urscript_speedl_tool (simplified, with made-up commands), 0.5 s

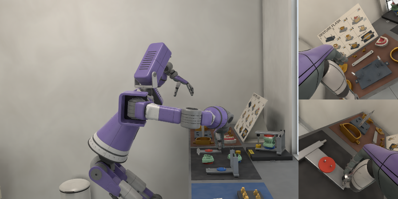R 367 527 1831, 0 100 -1, -3 1 100, 8, tips 14 35 124, 21 59 125, 3 56 125, -12 52 122. L 224 266 2284, 0 100 0, -99 0 11, 96, tips 15 12 123, 21 -106 124, 4 -106 125, -13 -107 122. Base. Camera 558, -1 12 99, 100 6 0

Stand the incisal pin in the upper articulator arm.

right: speedl(in_tool([0.002, 0.000, 0.000, 0.00, 0.01, 1.38]), a=5)
right: rq_move(255)
right: set_thumb([0.000, 0.000, 0.000])
right: set_index([0.000, 0.000, 0.000])
right: set_middle([0.000, 0.000, 0.000])
right: set_ring([0.000, 0.000, 0.000])
left: speedl(in_tool([0.000, 0.000, 0.000, 0.00, 0.00, 0.00]), a=5)
left: rq_move(0)
left: set_thumb([0.000, 0.000, 0.000])
left: set_index([0.000, 0.000, 0.000])
left: set_middle([0.000, 0.000, 0.000])
left: set_ring([0.000, 0.000, 0.000])
set_base([0.000, 0.000, 0.000])
